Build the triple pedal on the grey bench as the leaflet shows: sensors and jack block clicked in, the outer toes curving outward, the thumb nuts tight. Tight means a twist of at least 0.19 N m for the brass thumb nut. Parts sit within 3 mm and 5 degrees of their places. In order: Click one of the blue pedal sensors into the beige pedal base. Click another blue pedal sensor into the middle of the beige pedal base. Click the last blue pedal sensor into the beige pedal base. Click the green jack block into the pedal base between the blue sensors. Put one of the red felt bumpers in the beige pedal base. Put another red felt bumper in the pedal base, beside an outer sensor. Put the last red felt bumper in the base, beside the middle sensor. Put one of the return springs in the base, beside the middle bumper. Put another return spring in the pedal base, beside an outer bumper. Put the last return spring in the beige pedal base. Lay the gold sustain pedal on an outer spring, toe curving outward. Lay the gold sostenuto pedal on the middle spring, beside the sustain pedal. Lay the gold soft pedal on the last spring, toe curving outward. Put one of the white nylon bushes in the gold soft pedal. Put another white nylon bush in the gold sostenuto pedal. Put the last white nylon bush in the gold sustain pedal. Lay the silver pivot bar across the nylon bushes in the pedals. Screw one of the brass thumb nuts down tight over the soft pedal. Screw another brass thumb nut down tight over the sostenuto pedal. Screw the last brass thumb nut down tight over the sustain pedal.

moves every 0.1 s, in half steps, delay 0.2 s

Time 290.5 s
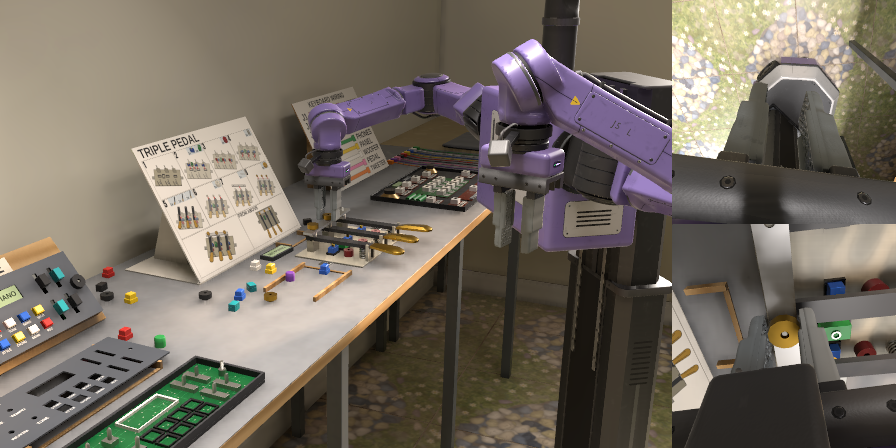C517 R499637695500600500583500445024e563573748 L563588499500600500424500566027e635574490

R500500500500632500500
R500500500500632500500
R500500500500632500500
R498500502500632500500
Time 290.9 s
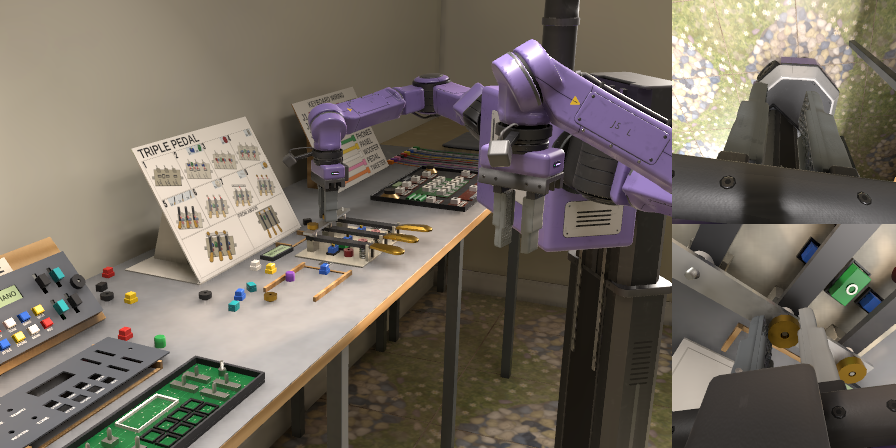C517 R499637695500600500526500403024e563573748 L563588499500600500424500566027e635574490

R500500502502632500500
R500500502502632500500
R500500502502632500500
R500500502500632500500
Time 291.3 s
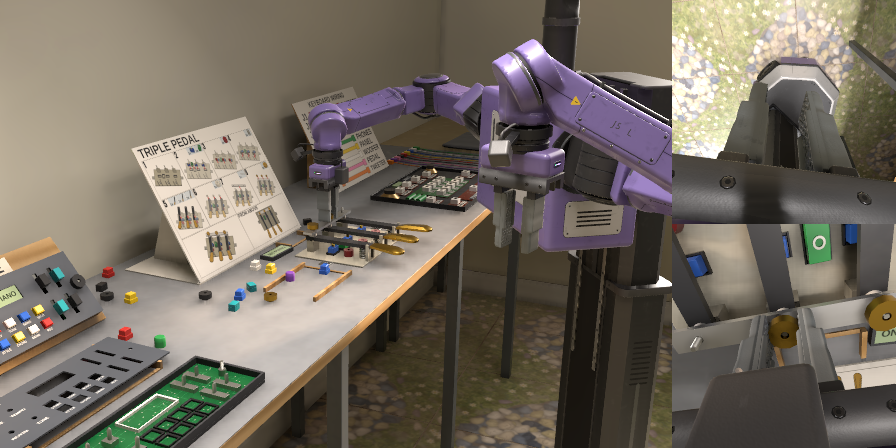C517 R499637694500600500446500416023e563573748 L563588499500600500424500566027e635574490

R500500502500632500500
R500500502500632500500
R500500502500632500500
R500498502500632500500
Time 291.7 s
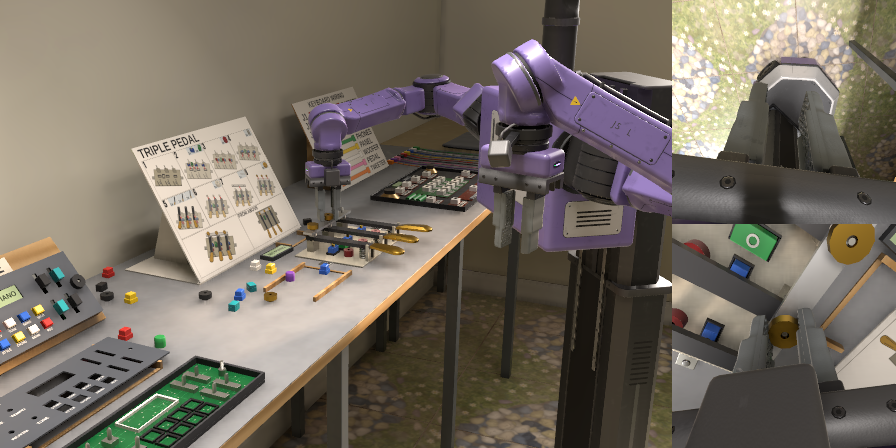C517 R499637694500600500401500484023e564573748 L563588499500600500424500566027e635574490

R500498502500626498500
R500498502500600498500
R500498502500568498500
R500498502500536500500
